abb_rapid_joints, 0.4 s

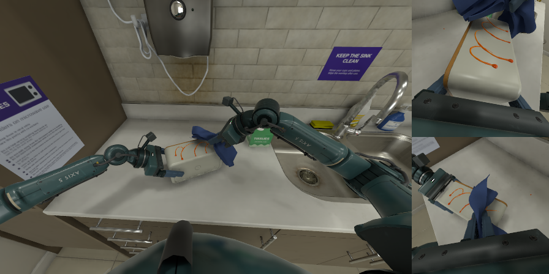R joints 51 45 -47 118 -112 69 4, 482 -94 163, 41 56 -72, 81 -58 0, 9. L joints 57 47 -74 102 -80 38 -42, 477 49 63, 19 -80 -57, -97 -23 0, 100. Torso joints 457. Base. Head -9 40. Camera 114 -13 494, 76 -11 -64, -15 -99 0
T_ROB_R: MoveAbsJ [51.2,45.5,-46.6,118.3,-111.6,69.3,4.3], vmax, fine, tool0;
T_ROB_R: g_MoveTo 9.0;
T_ROB_L: MoveAbsJ [56.8,46.7,-74.2,101.6,-80.1,37.7,-41.8], vmax, fine, tool0;
T_ROB_L: g_MoveTo 99.6;
Set_torso [457.1];
Set_base [0.0,0.0,0.0];
Set_head [-8.6,40.1];

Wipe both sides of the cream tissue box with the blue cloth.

T_ROB_R: MoveAbsJ [51.8,54.8,-39.5,115.2,-98.2,70.4,-6.2], vmax, fine, tool0;
T_ROB_R: g_MoveTo 6.6;
T_ROB_L: g_MoveTo 93.6;
Set_base [-0.2,0.1,0.0];
Set_head [-8.5,40.0];
